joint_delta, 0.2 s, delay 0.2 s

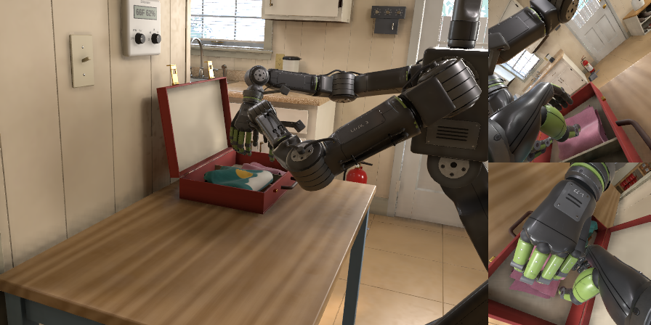R joints 76 17 -68 57 84 -83 -51, 580 -91 105, 0 -29 -96, 4 96 -29, 44, tips 15 17 124, 21 76 125, 4 76 125, -12 77 122, -28 79 110. L joints 52 17 -55 84 84 -55 -45, 497 -86 102, 11 -36 -93, -3 93 -37, 44, tips 14 -17 124, 21 -76 125, 4 -76 125, -13 -77 122, -27 -79 109. Torso joints 447. Base. Camera 75 1256 461, 35 -90 -27, -93 -38 4

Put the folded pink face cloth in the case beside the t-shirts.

R500528534521532497489501t500500500i500500500m500500500r500500500l500500500 L555489474508467462571501t500501500i500499500m500500500r500499500l500500500 B500500500
